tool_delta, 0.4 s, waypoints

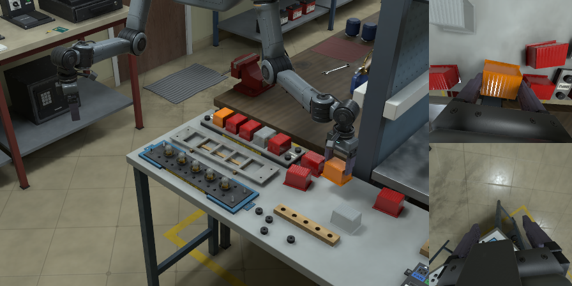R -521 946 1611, 0 100 0, -33 0 95, 94. L 409 1047 1397, 0 100 0, -66 0 75, 74. Base. Camera 1154, -1 56 83, 100 1 0

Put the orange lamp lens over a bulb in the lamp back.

R500500500 L628583481499500538498 B500500500
